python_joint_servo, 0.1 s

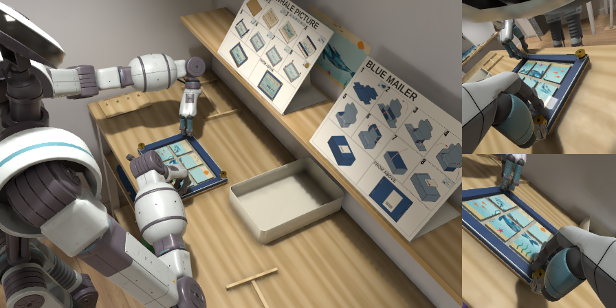R joints 39 23 -71 121 2 -89 63, 447 101 53, -1 1 -100, 98 21 -1, 13, tips 22 42 153, 34 75 154, 9 76 154. L joints 52 42 -38 65 89 -100 -111, 651 394 54, 2 -2 -100, 51 86 -1, 13, tips 21 -41 152, 34 -75 154, 9 -75 153. Torso joints 548. Base. Camera -26 -972 1342, 40 61 -68, 86 -51 5
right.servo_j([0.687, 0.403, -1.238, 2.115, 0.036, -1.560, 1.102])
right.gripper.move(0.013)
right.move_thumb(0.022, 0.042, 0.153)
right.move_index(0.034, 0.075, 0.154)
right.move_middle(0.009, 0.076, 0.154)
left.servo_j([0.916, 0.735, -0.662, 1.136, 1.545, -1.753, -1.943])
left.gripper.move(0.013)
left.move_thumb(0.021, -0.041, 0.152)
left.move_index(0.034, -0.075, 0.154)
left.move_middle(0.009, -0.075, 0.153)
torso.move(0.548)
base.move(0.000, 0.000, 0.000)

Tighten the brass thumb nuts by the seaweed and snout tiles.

right.servo_j([0.623, 0.306, -1.210, 2.080, -0.127, -1.770, 1.279])
right.gripper.move(0.000)
right.move_thumb(0.023, 0.062, 0.145)
right.move_index(0.032, 0.066, 0.151)
right.move_middle(0.008, 0.067, 0.150)
left.servo_j([0.995, 0.694, -0.758, 1.075, 1.482, -1.890, -2.178])
left.gripper.move(0.000)
left.move_thumb(0.025, -0.065, 0.144)
left.move_index(0.031, -0.063, 0.150)
left.move_middle(0.009, -0.067, 0.150)
